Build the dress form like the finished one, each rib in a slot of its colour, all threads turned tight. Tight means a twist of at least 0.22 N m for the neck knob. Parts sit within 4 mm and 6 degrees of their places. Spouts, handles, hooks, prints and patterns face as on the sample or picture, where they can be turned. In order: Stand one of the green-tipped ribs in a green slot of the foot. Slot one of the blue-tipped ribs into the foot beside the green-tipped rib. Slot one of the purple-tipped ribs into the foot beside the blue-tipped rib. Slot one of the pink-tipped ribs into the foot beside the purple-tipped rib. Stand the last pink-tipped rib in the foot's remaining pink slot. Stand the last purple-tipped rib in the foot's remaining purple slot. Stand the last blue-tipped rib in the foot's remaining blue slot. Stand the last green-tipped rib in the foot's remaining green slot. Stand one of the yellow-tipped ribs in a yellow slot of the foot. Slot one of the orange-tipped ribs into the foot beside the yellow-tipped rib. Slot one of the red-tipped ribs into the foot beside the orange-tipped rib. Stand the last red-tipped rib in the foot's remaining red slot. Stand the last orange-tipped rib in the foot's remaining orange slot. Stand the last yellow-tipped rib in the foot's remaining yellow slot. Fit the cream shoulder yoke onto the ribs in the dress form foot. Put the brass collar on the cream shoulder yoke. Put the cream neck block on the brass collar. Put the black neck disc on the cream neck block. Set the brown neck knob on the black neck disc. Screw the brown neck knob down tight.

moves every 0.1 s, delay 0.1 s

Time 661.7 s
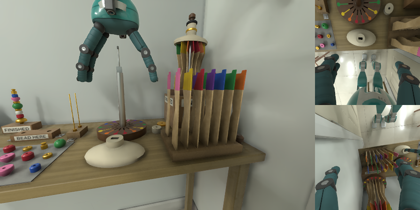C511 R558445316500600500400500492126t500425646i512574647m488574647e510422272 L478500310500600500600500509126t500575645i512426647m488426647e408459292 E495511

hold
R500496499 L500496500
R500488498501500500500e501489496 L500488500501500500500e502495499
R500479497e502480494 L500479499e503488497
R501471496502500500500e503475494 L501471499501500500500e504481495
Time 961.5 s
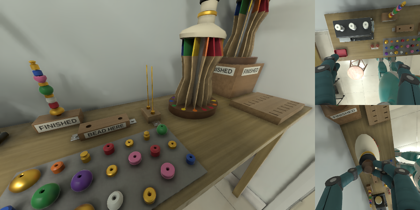C527 R534464348500600500524500403021t500480645i512520646m488517646e589426302 L404467255499600500594500533126t500575645i512426647m488426647e370443199 E481527

R501499500t500497500i500503500m500503500
Rt500497500i500504500m500504500
Rt500487500i500512501m500514500
Rt500480500i500520501m500522500
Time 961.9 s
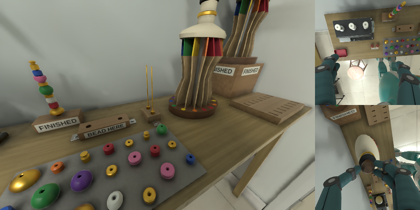C527 R535463348500600500523500403029t500476645i512523646m488521646e589426302 L404467255499600500594500533126t500575645i512426647m488426647e369443199 E481527

Rt500480500i500519500m500521500
Ri500513500
hold
hold
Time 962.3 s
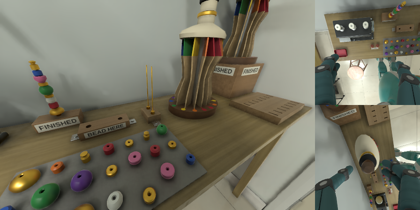C527 R535463348500600500523500403070t500456645i512543647m488543647e589426302 L404467255499600500594500533126t500575645i512426647m488426647e369443199 E481527

hold
R500498500
R500496500
R500492500
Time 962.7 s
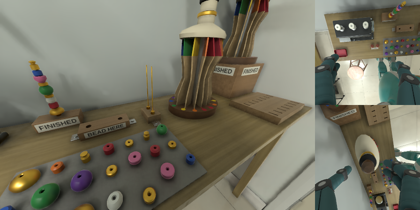C527 R535463348500600500523500403074t500454645i512545647m488545646e589426302 L404467255499600500594500533126t500575645i512426647m488426647e369443199 E481527

R500488500
R500481500
R500475500
R499470500
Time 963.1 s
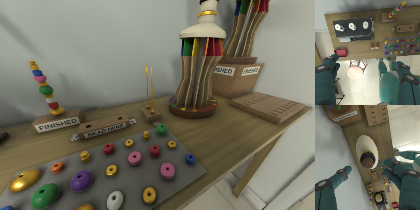C527 R535456348500600500523500403074t500454645i512545647m488545646e588425301 L404467255499600500594500533126t500575645i512426647m488426647e369443199 E481527

R500467499
R502468495
R504471489e496482488
R507478480e507481482
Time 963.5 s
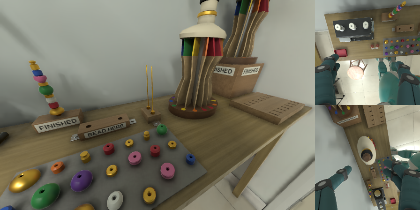C527 R535442346500600500523500403074t500454645i512545647m488545646e583420301 L404467255499600500594500533126t500575645i512426647m488426647e369443199 E481527

R509484472e516485480
R512491466e523492480
R513495464e525496481
R511498467e523499483
